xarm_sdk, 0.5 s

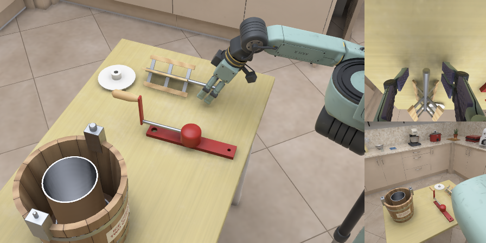R 628 -156 29, 42 8 -90, -19 98 0, 68. Base. Camera 222 649 887, 35 -56 -75, -85 -53 0
arm.set_servo_cartesian([628.0, -155.5, 29.4, -180.0, 25.3, -168.8])
arm.set_gripper_position(479)
base.move(0.0, 0.0, 0.0)

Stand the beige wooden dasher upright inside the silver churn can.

arm.set_servo_cartesian([627.9, -155.4, 30.1, -180.3, 25.2, -169.0])
arm.set_gripper_position(67)
